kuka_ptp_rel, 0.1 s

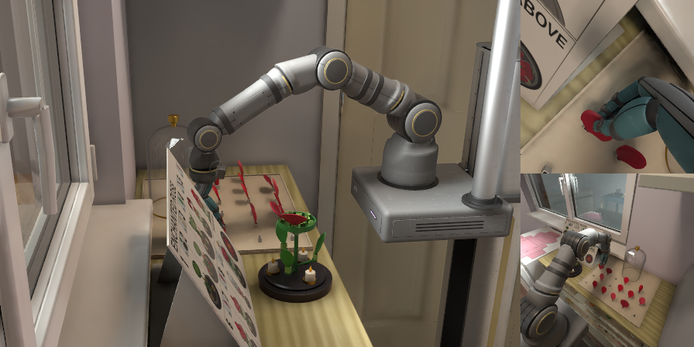R joints -9 53 5 67 -5 59 14, 540 121 51, -59 0 -81, 81 0 -59, 0, tips 13 34 104, 17 45 105, 4 44 106. Torso joints 586. Base. Camera 626 1455 711, -13 -92 -37, -99 13 1

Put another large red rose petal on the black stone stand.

PTP_REL {A1 0.02, A2 -0.67, A3 0.03, A4 -0.20, A5 0.05, A6 0.87, A7 -0.04}
